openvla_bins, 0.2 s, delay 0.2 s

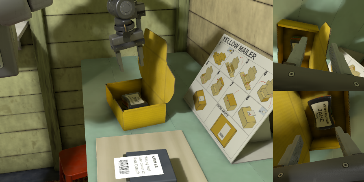R -18 -92 1050, 15 86 48, -93 29 -22, 64. L -16 -219 1168, 11 88 47, 94 -24 24, 44. Base. Camera 571, -1 -90 -44

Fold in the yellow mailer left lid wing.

138 96 116 129 130 123 0 128 128 128 128 128 128 103 128 128 128
